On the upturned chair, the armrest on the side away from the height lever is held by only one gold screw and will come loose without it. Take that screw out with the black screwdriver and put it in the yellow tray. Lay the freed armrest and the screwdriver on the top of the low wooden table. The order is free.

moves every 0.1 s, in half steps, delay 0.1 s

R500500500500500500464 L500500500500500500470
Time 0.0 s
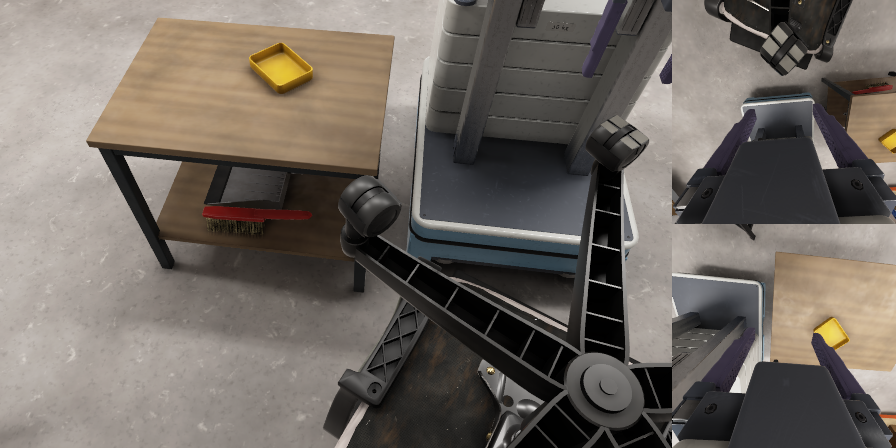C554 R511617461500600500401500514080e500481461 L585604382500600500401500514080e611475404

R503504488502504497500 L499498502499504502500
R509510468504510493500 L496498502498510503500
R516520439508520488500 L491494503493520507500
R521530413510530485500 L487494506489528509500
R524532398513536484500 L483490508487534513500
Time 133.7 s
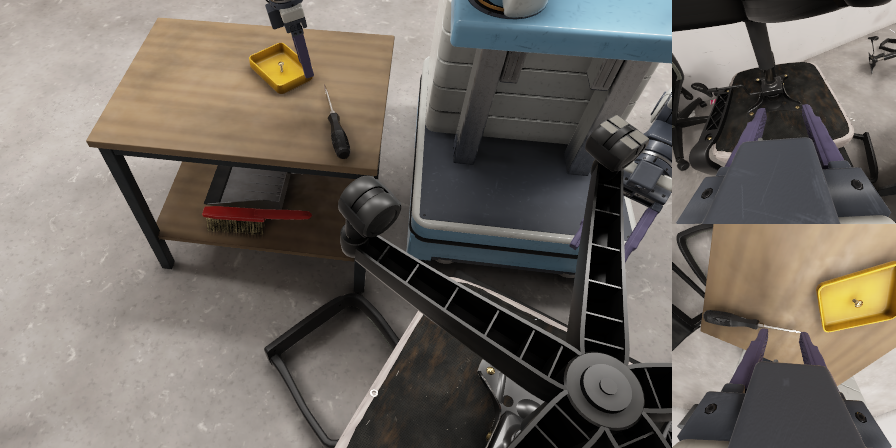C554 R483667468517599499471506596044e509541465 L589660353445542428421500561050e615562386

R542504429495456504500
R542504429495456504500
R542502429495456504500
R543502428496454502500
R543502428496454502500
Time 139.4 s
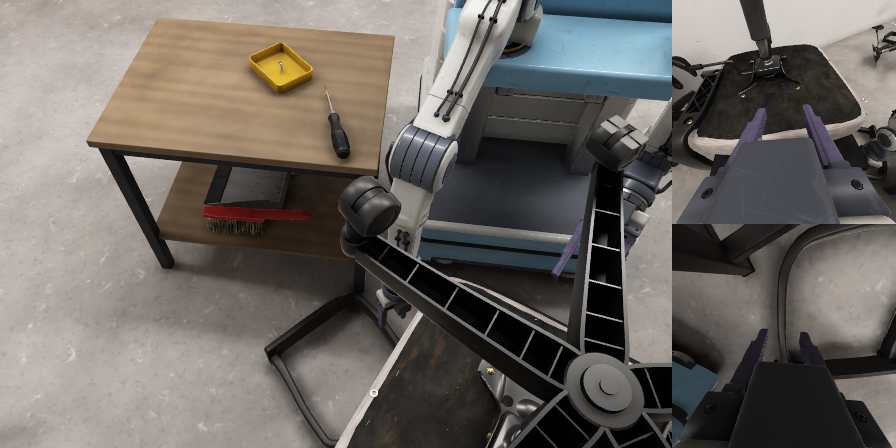C554 R529790390500600500410500456044e531653394 L589682353445542428421500561050e614584386

R500546500e500546500 L500546500e500546500
R500538500e498538496 L500538500e502538504
R500526500e497524493 L500526500e506524506
hold
R500502500
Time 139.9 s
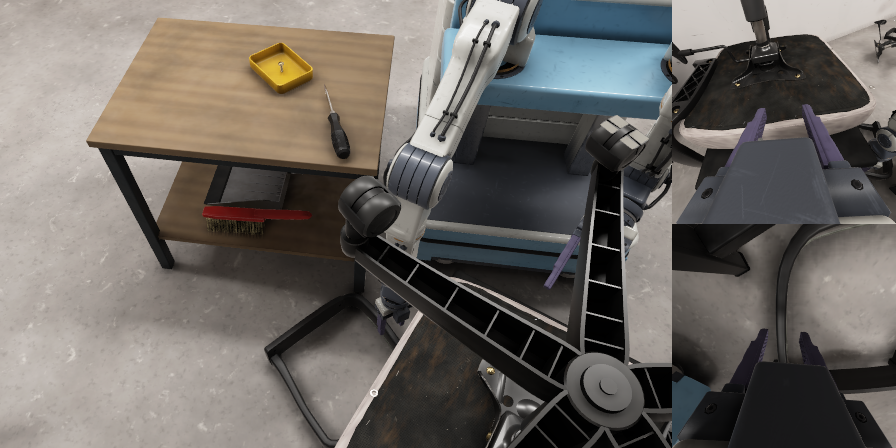C554 R529799390500600500410500456044e530662393 L589691352445541428421500561050e615593386

hold
hold
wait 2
R500502500 L500498500
R500510500e502510501 Le504496505
R500520500e500520500 Le508496510
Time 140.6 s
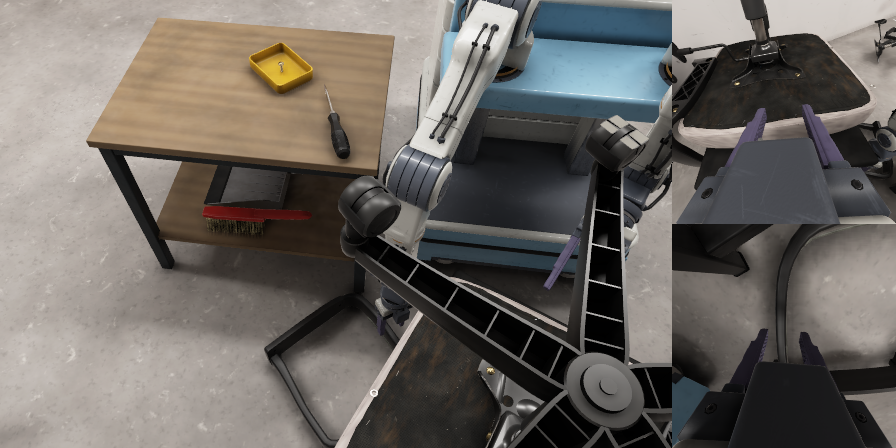C554 R529800390500600500410500456044e530663393 L589691353445542428421500561050e615593387

R500530500e500530500 Le512496515
R500536500e500536500 Le514494519
R500538500e500538500 Le517494521
R500538500e500538500 Le517496521
R500532500e501532498 L500500500e514498519
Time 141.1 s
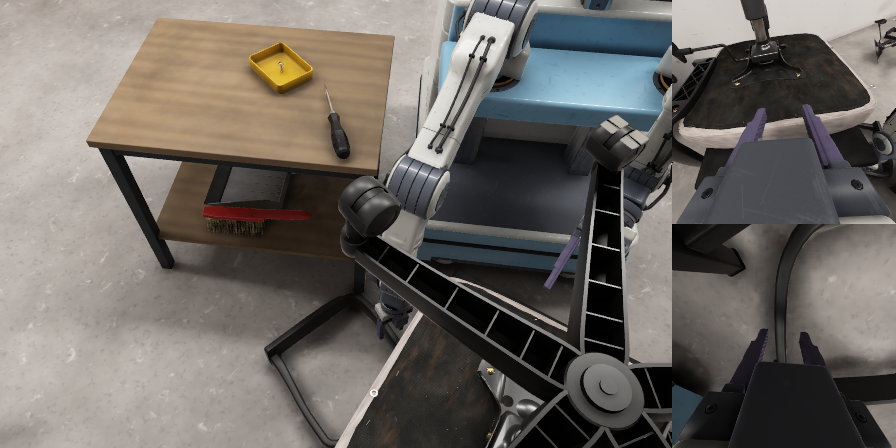C554 R529806390500600500410500456044e530669393 L589691353445542428421500561050e617592390

R500522500e501522498 Le510500514
hold
hold
hold
R508514496500490500500
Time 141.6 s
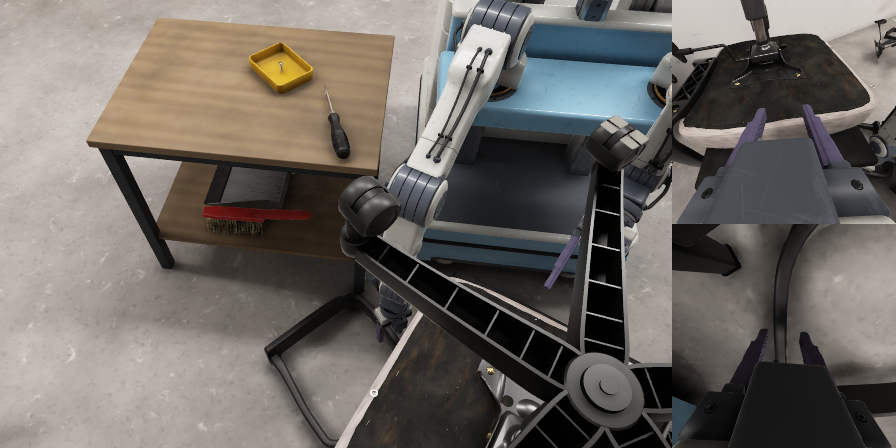C554 R529811390500600500410500456044e530674393 L589691353445542428421500561050e619592393

R515530491500484500500
R515540491500484500500
R509542494500490500500
R504536498
R501530498
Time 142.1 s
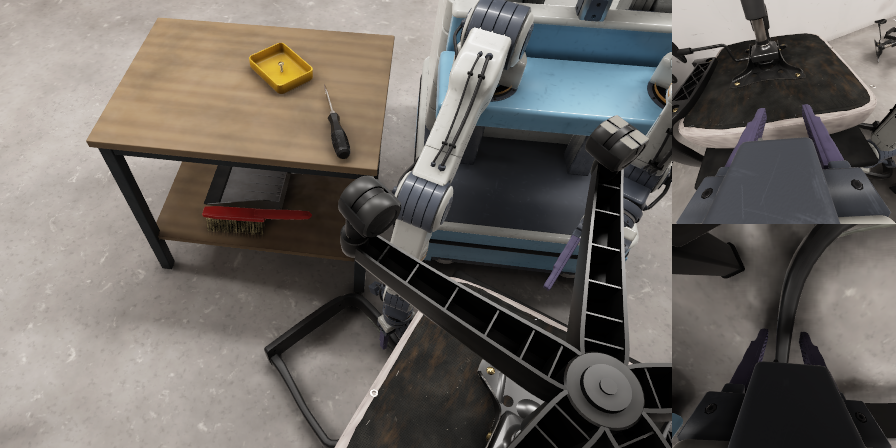C554 R531818389500600500414500449044e534680394 L589691353445542428421500561050e619592393

hold
R500508500
hold
R500500500500500500460
R500500500500500500460
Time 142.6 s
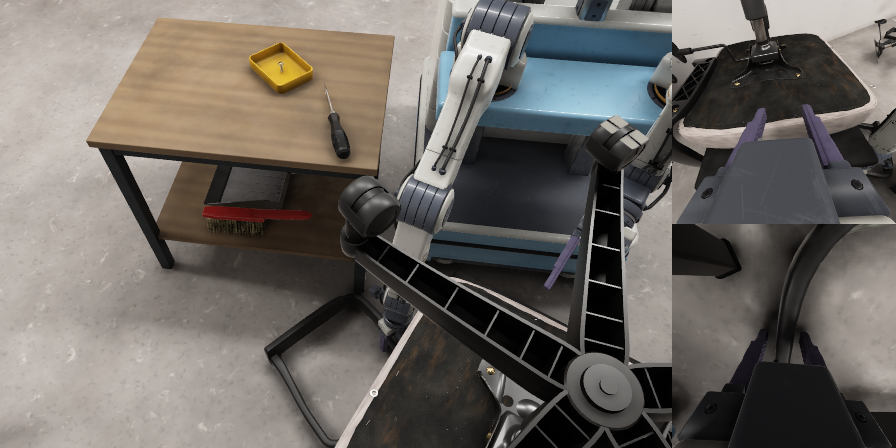C554 R531821388500600500414500448044e535684396 L589691353445542428421500561050e619592393

R500500500500500500460
R498500499500500500481
R498498496497500501500
hold
R496500492
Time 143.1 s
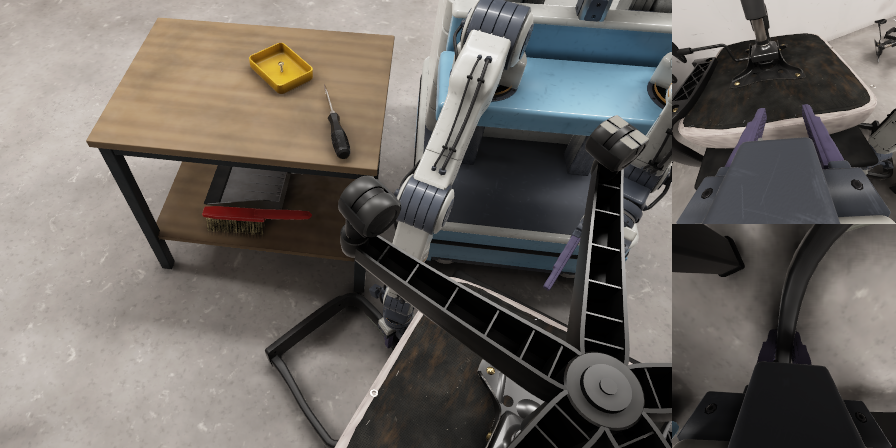C554 R532821390501600502414502448018e535684396 L589691353445542428421500561050e619592393

hold
hold
hold
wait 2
R493502488
R490502486
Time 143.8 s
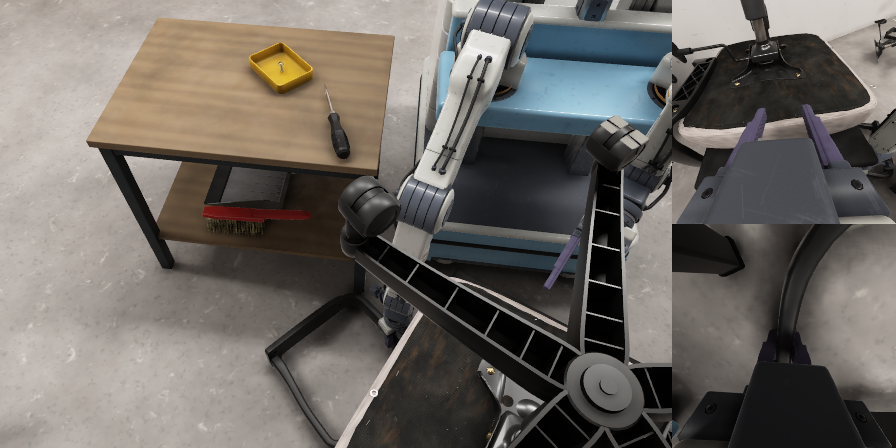C554 R532821389501600502414502448018e535684396 L589691353445542428421500561050e619592393

hold
R492502490
hold
hold
hold
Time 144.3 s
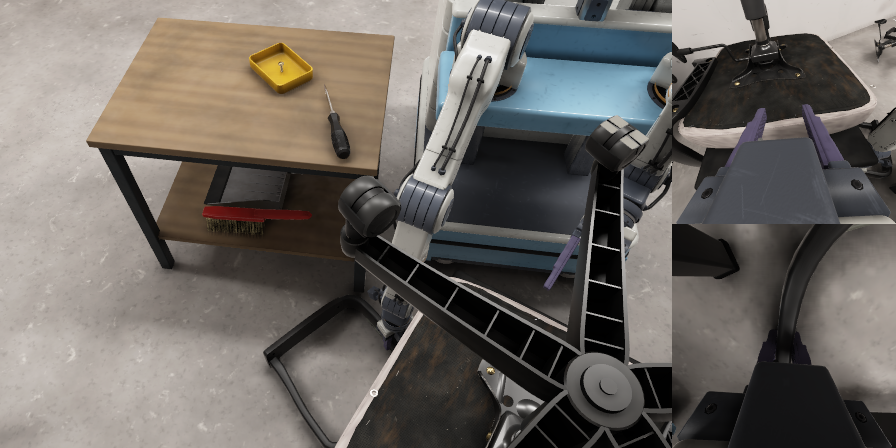C554 R531821388501600502414502448018e535685397 L589691353445542428421500561050e619592393

R498498496
R498496496
R498490496
R497484498
R497478498
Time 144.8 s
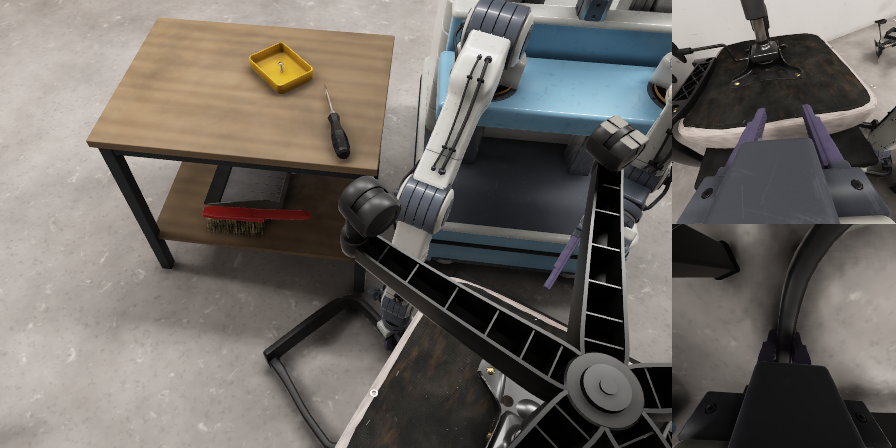C554 R531820388501600502414502448018e535684397 L589691353445542428421500561050e619592393

R498476499
R498474499496500502500
R499476497495500504500
R499482497
R501488498
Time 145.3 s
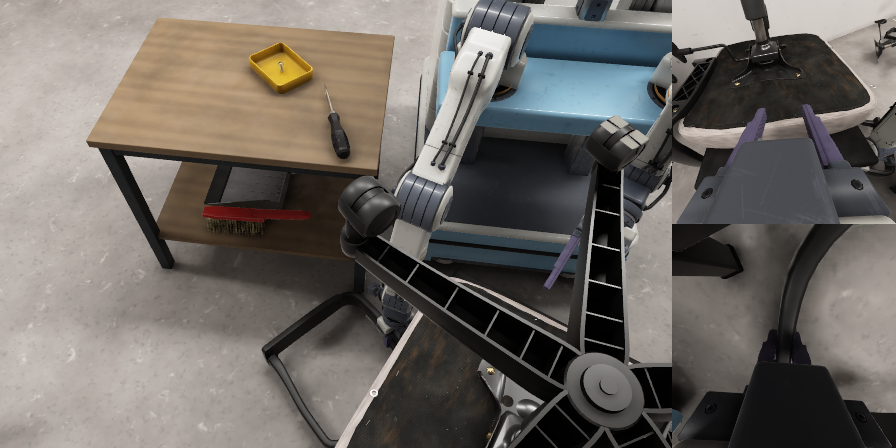C554 R530815388501600501414501448018e534679394 L589691353445542428421500561050e619592393

R501492498497500505500
hold
R502496501
hold
hold
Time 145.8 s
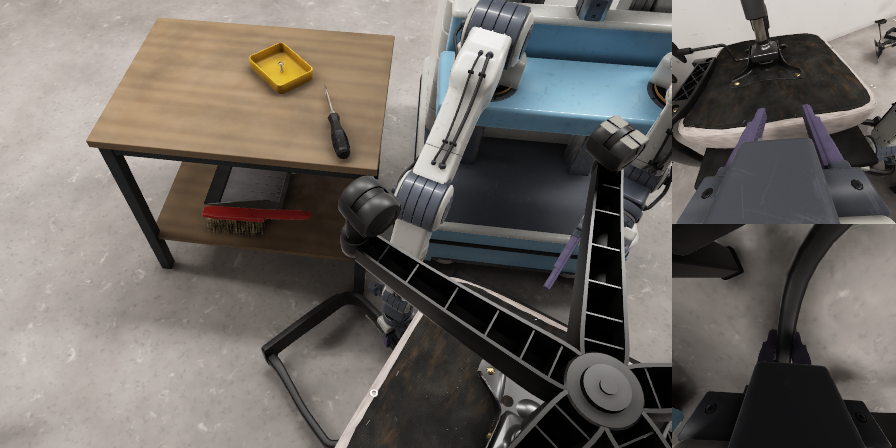C554 R530815387500600501414500448018e534678393 L589691353445542428421500561050e619592393

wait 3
R502496501
R504494505
R506494506
R504494505
hold
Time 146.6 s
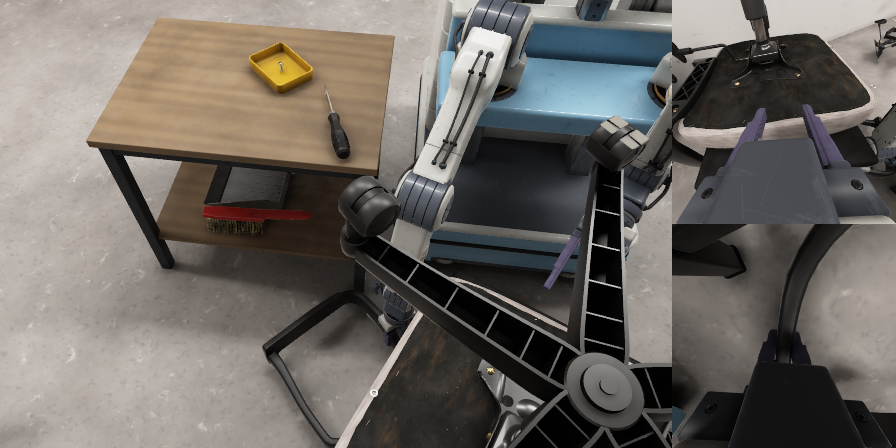C554 R531815388500600501414500448018e534678393 L589691353445542428421500561050e619592393

hold
hold
R494496501
R488496504
R477494506
R469492511
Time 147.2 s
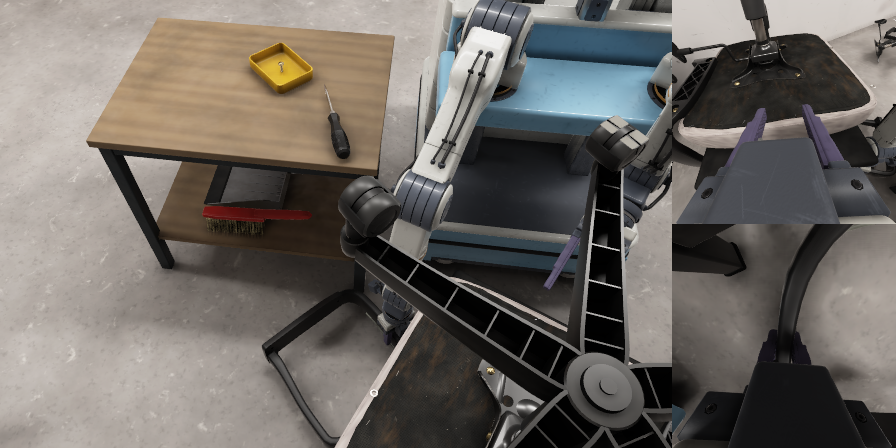C554 R530814389500600501414500448018e533677394 L589691353445542428421500561050e619592393

R465486510
R466476508
R475454505
R482430502
R488416499497500505500
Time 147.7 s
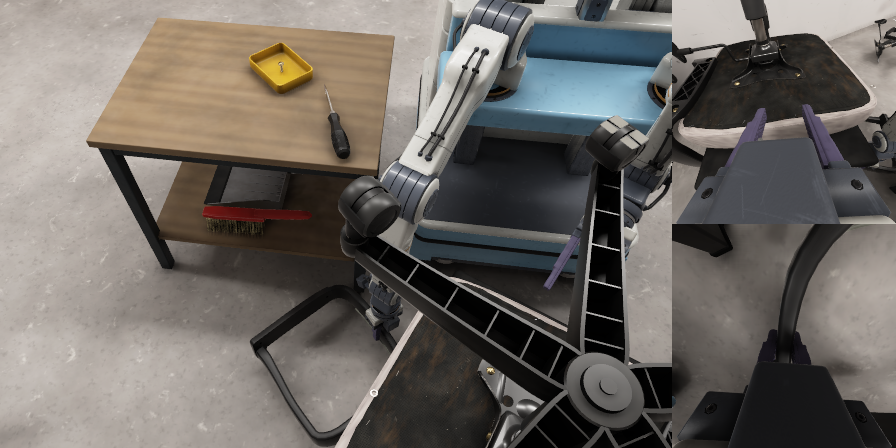C554 R523811391500600501414500448018e526674395 L589691353445542428421500561050e619592393

R489412498
R489412498
R488410497
R486406496
R483400496
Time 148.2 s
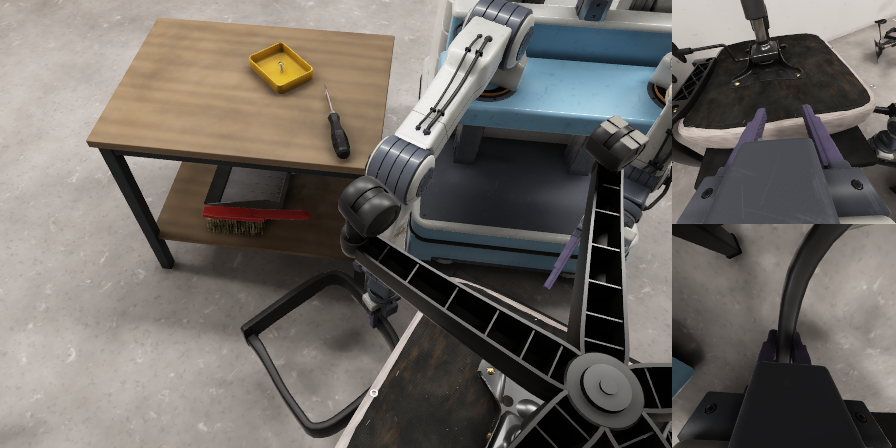C554 R521792391499600500414499448018e522655392 L589691353445542428421500561050e619592393

R477394495
R476392493
R476390493
R476388493
R477386495
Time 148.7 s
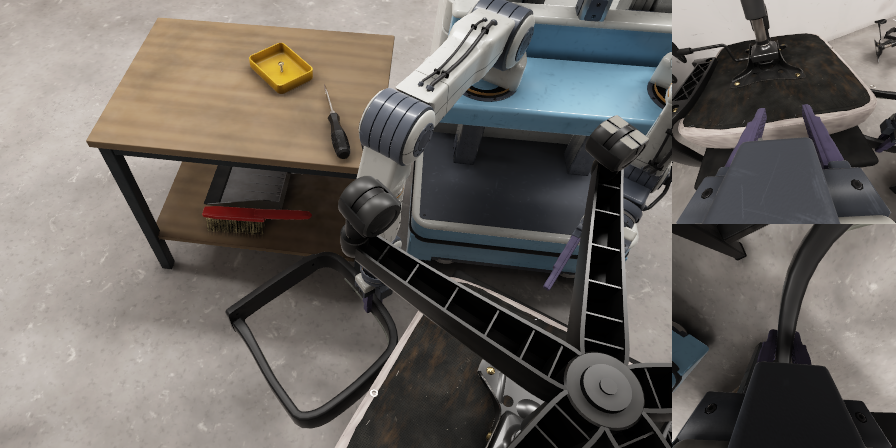C554 R516769390499600500414500448018e519632393 L589691353445542428421500561050e619592393

R479384496
R483382496
R486382496
R488382497
R490382501
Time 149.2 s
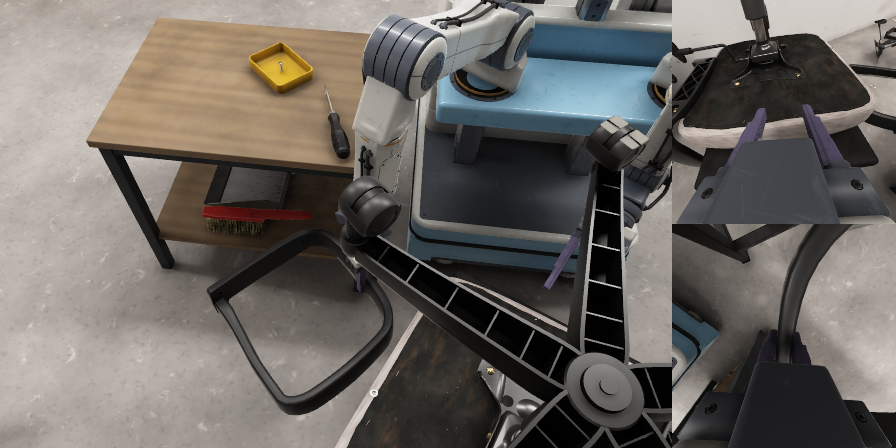C554 R512743389500600499414500448018e521607400 L589691353445542428421500561050e619592393

R488378499
R488378497
R489378498
R491378499
R491378499
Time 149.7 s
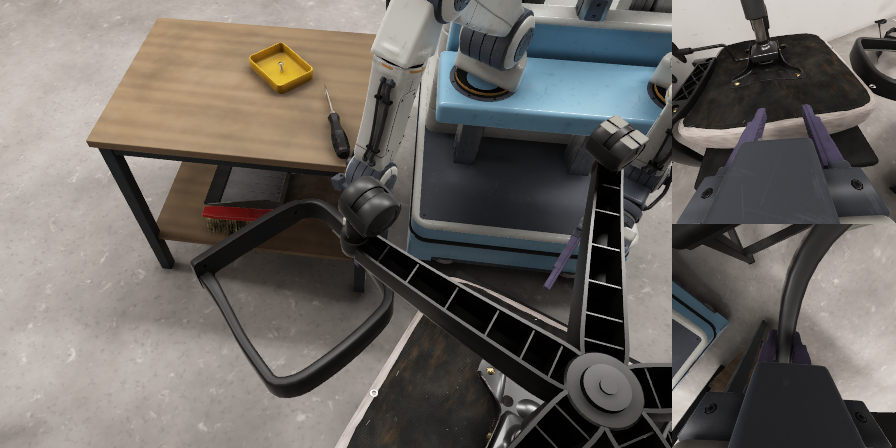C554 R510716388500600500414500448018e529585411 L589691353445542428421500561050e619592393

R489378498
R489380498
R489380498
R489382498
R491390496
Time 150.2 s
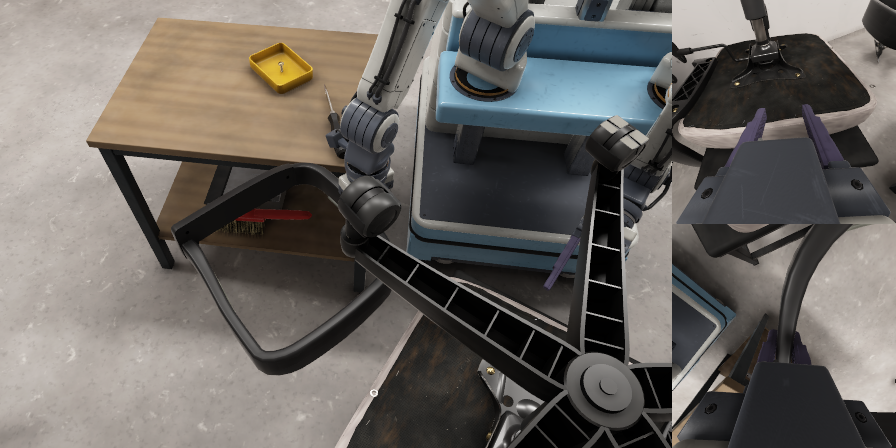C554 R508690388500600500414500448018e540571425 L589691353445542428421500561050e619592393

R494412498
R496438499
R497466498
hold
hold
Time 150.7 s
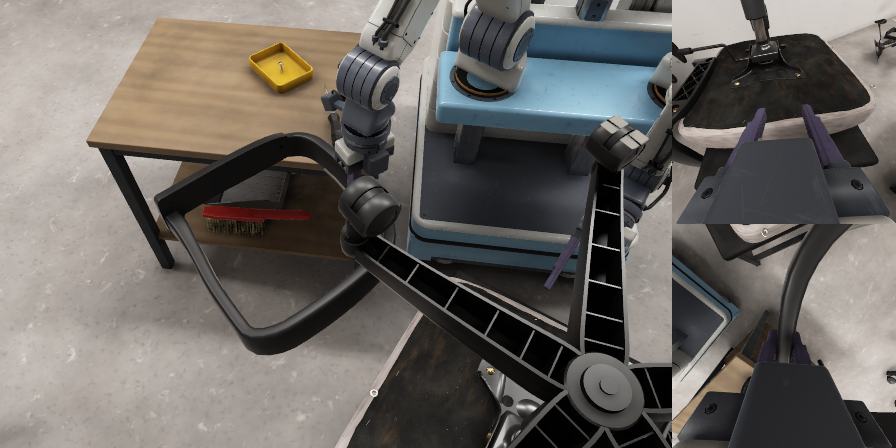C554 R507672388500600500414500448018e546565433 L589691353445542428421500561050e619592393

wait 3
R497496498
hold
R496496499
R496496499
hold
hold
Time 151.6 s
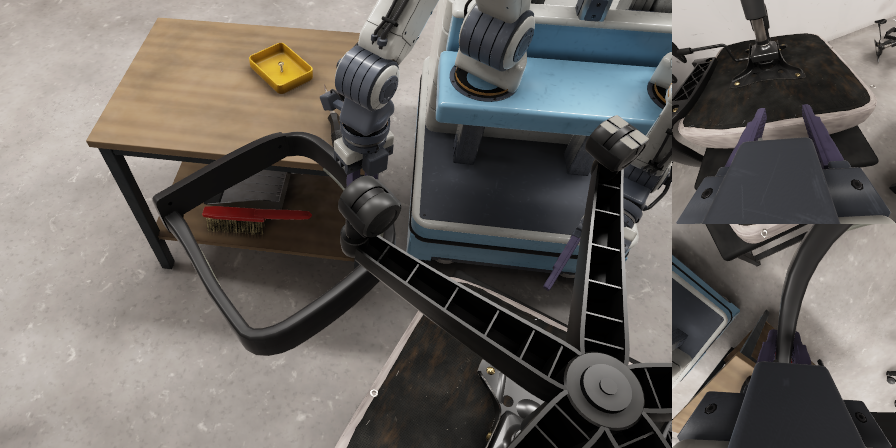C554 R507672388500600500414500448018e546565433 L589691353445542428421500561050e619592393

hold
R492496502497504505500
R481496507497510505500
R466496516497520505500
R451496523498530503500
R440496530498536503500
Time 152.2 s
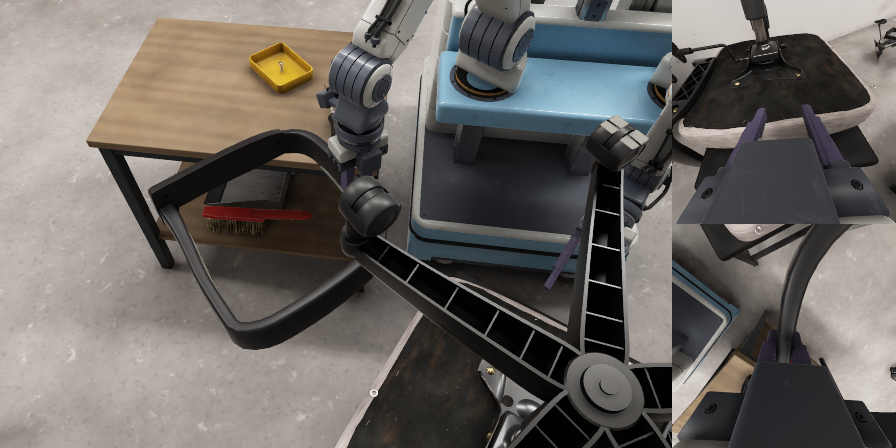C554 R504672389500600500412500453018e545566433 L589691353445542428421500561050e619592393

R434496531497538505500
R431494531498538506500
R431494531498538506500
R430496533498538506500
R430494533498538506500
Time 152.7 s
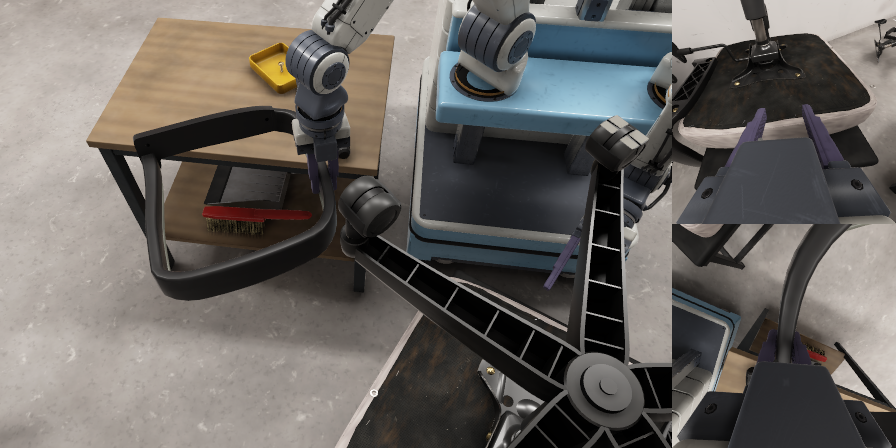C554 R490672396501600500402501482018e538568434 L589691353445542428421500561050e619592393

R430496533498538506500
R430496533501538506500
R434496535501538506500
R432496537501538506500
R433498540500538507500
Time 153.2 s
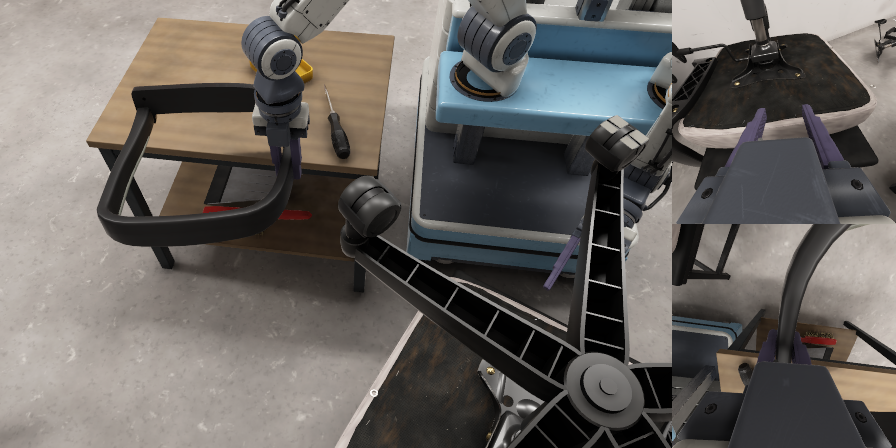C554 R475672403501600499401501513018e529571436 L589691353445542428421500561050e619592393

R434500542501538506500
R434502545501538506500
R436502546501538506500
R436504549501538506500
R435504551501538506500
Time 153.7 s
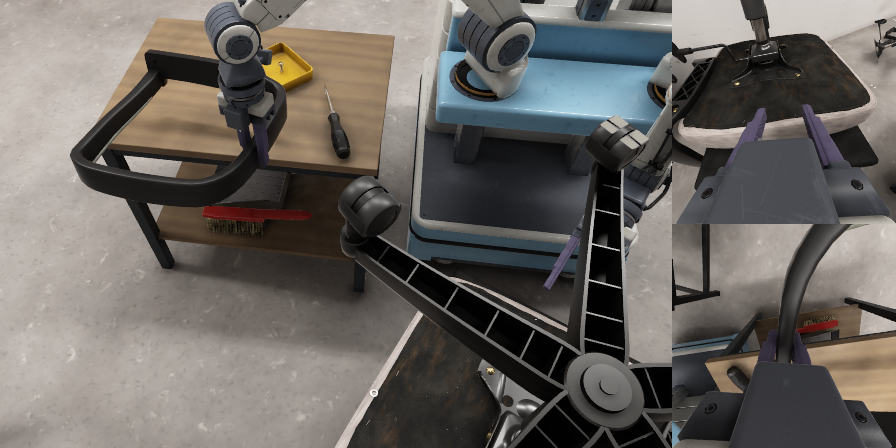C554 R460673413500600498409501542018e521576439 L589691353445542428421500561050e619592393

R436506554502538504500
R436508556502538504500
R438508557504538505500
R440508559504538505500
R437508559504538505500
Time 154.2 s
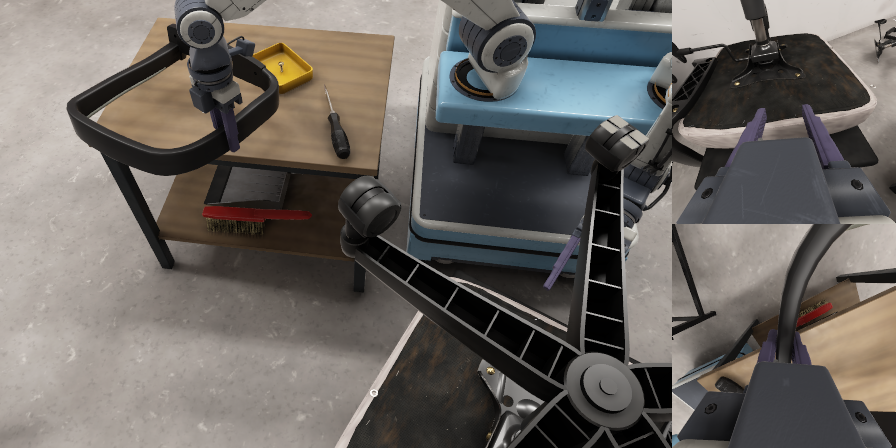C554 R446675425500600497427502568018e511583444 L589691353445542428421500561050e619592393

R439510560502538504500
R440510559503536502500
R445508555503534502500
R455506542505526503500
R470502531505518503500
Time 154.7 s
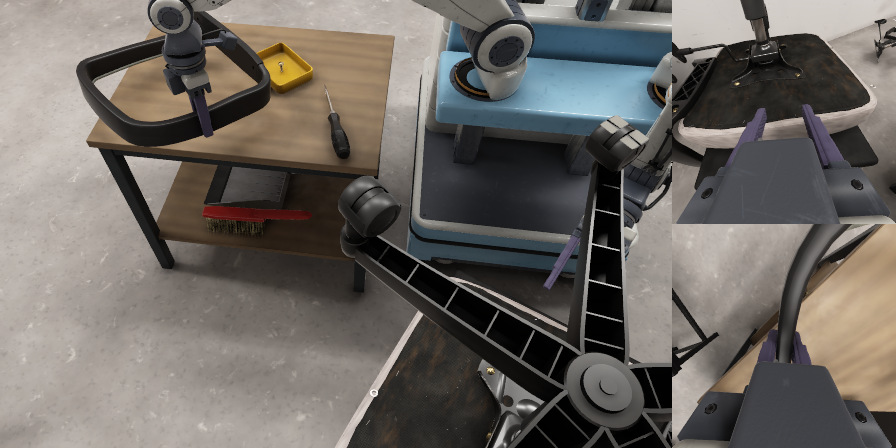C554 R433678438500600497450503586018e502592449 L589691353445542428421500561050e619592393

R485498516505510503500
hold
R497496501508500503500
hold
R500496500509500501500
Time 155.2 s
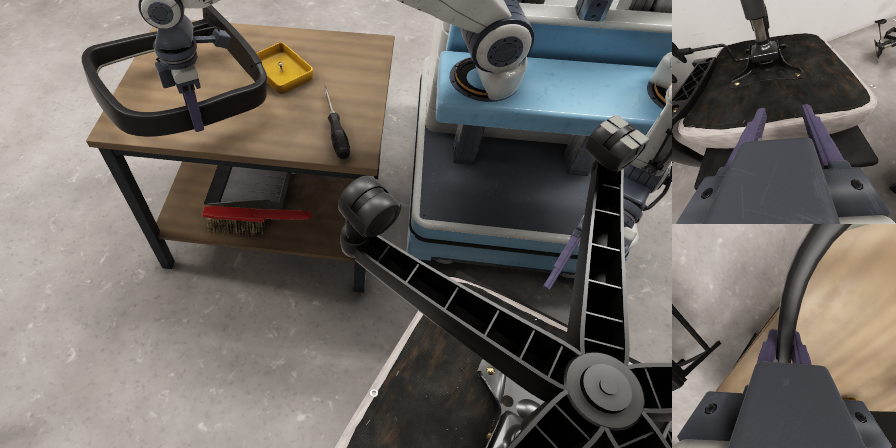C554 R429679442499600497458502591018e500595451 L589691353445542428421500561050e619592393

hold
hold
R501504503506500502500
R501514503
R502530504
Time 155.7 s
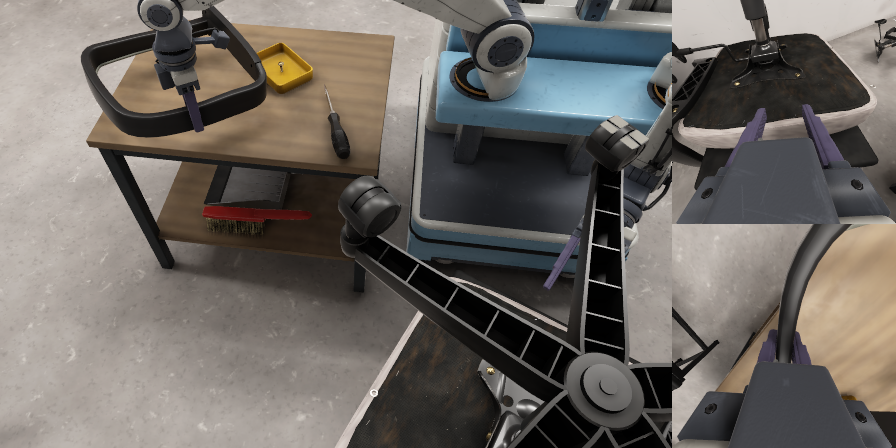C554 R429679441500600499458501591018e499596450 L589691353445542428421500561050e619592393

R504540505506500502500
R504542505
R502536504
R501528503
R501522503
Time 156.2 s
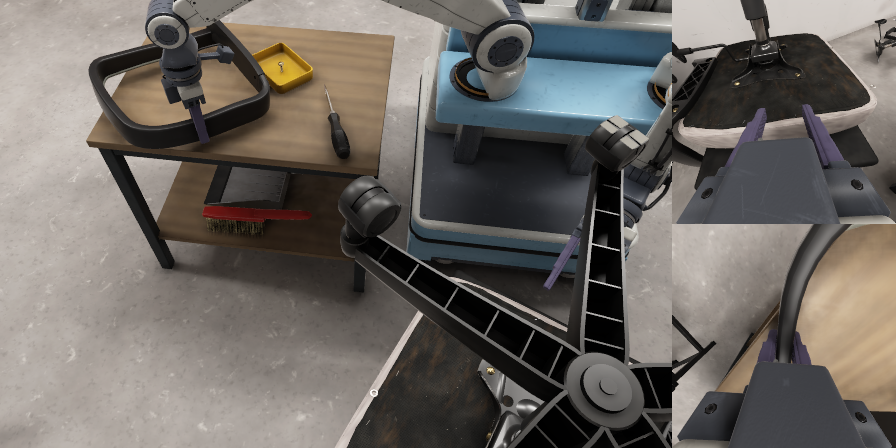C554 R430688442500600500458500591018e498598450 L589691353445542428421500561050e619592393

R501516503
R499508502
R499504502
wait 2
R499494502
R502486501
